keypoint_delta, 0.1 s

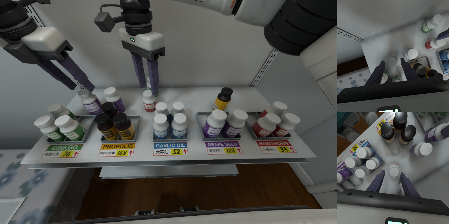R -70 238 332, 1 100 0, -72 1 69, 57. L -293 221 314, 4 97 24, 99 0 -16, 58. Base. Head -3 48. Camera 350, 0 74 67, 100 0 0

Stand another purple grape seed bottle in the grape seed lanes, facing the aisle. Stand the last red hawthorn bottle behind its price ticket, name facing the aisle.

R495505502499501502499499502 L499499499497500501497499500 B500500500 E500500
